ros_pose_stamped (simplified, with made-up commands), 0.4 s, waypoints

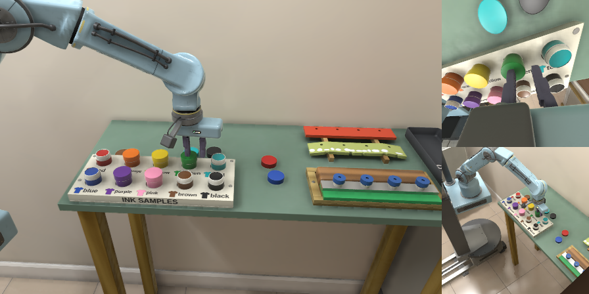R 363 -512 65, 1 -1 -100, 9 -100 1, 25. Base. Camera -274 -748 535, 80 20 -56, 24 -97 0
pose: {position: {x: 0.3626, y: -0.5123, z: 0.0651}, orientation: {x: 0.999, y: 0.047, z: 0.005, w: 0.004}}
gripper: {position: 0.0254}
base: {forward: 0.0000, left: 0.0000, turn_left: 0.000}

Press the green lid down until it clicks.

pose: {position: {x: 0.3673, y: -0.5098, z: 0.0735}, orientation: {x: 0.999, y: 0.048, z: 0.003, w: 0.001}}
gripper: {position: 0.0463}
